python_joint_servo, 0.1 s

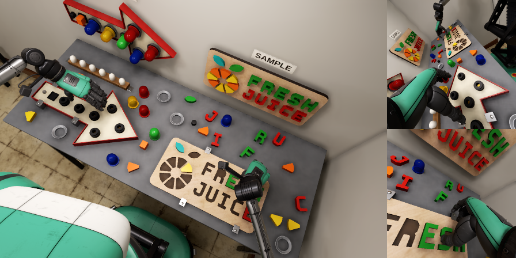R joints 17 59 -27 120 28 -73 58, 471 -284 57, 1 1 -100, 97 -25 1, 44, tips 15 7 125, 15 87 126, 7 44 74, -10 41 64, -22 39 58. L joints 45 81 -43 98 118 -74 -71, 423 346 147, 1 -1 -100, -17 99 -1, 96, tips 15 12 123, 21 -106 124, 4 -106 125, -13 -107 122, -28 -104 102. Torso joints 286. Base. Camera 158 -150 960, 39 12 -91, 43 -90 7
right.servo_j([0.301, 1.028, -0.466, 2.100, 0.481, -1.277, 1.005])
right.gripper.move(0.044)
right.move_thumb(0.015, 0.007, 0.125)
right.move_index(0.015, 0.087, 0.126)
right.move_middle(0.007, 0.044, 0.074)
right.move_ring(-0.010, 0.041, 0.064)
right.move_little(-0.022, 0.039, 0.058)
left.servo_j([0.788, 1.414, -0.750, 1.716, 2.060, -1.292, -1.246])
left.gripper.move(0.096)
left.move_thumb(0.015, 0.012, 0.123)
left.move_index(0.021, -0.106, 0.124)
left.move_middle(0.004, -0.106, 0.125)
left.move_ring(-0.013, -0.107, 0.122)
left.move_little(-0.028, -0.104, 0.102)
torso.move(0.286)
base.move(0.000, 0.000, 0.000)

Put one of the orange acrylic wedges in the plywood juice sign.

right.servo_j([0.420, 0.932, -0.489, 1.938, 0.403, -1.406, 1.114])
right.move_middle(0.007, 0.043, 0.073)
right.move_ring(-0.010, 0.041, 0.065)
